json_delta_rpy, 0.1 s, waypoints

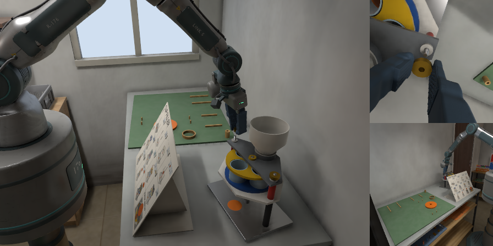R 701 58 252, 20 5 -98, -24 97 0, 27. Base. Camera 416 -740 733, 12 87 -49, 99 -14 -1

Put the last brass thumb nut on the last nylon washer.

{"arm": {"position": {"x": -2.5, "y": -0.7, "z": -1.8}, "rotation": {"roll": 0.0, "pitch": -0.1, "yaw": 0.0}, "grip": 0.00}, "base": {"forward": -0.1, "left": -0.3, "turn_left": 0.0}}
